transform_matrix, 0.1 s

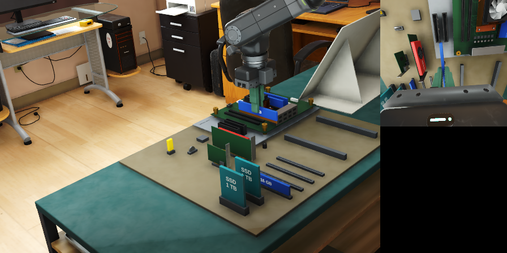R 581 39 125, -1 0 -100, -2 -100 0, 5. Base. Camera -230 970 670, 69 -58 -43, -68 -73 -10
matrix: 1.000 -0.015 -0.008 0.581 -0.015 -1.000 0.003 0.039 -0.008 -0.002 -1.000 0.125; gripper: 0.005
base: 0.000 0.000 0.000

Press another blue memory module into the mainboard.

matrix: 1.000 -0.015 -0.002 0.624 -0.015 -1.000 0.000 0.008 -0.002 0.000 -1.000 0.124; gripper: 0.000
